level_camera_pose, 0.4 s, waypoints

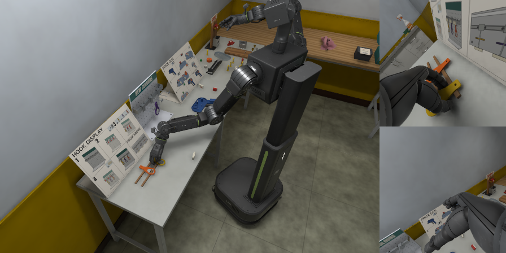R 198 601 1428, -79 54 -29, -30 7 95, 81, tips 13 -10 103, 18 89 104, 3 90 105, -11 90 102, -24 88 86. L -197 1141 885, 0 100 0, 47 0 89, 31, tips 13 -18 105, 20 -61 105, 5 -61 105, -8 -34 55, -18 -33 50. Base. Camera 1154, 0 70 71, 100 0 0
R550650607421554471470507595081t500500500i500500500m500500500r500500500l500500500 L451785471500600500547500589031t500500500i500500500m500500500r500500500l500500500 B500500500

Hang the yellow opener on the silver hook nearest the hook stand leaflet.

R549650607421554471470508595081 L451785471500600500547500589010t500495500i500505500m500504499
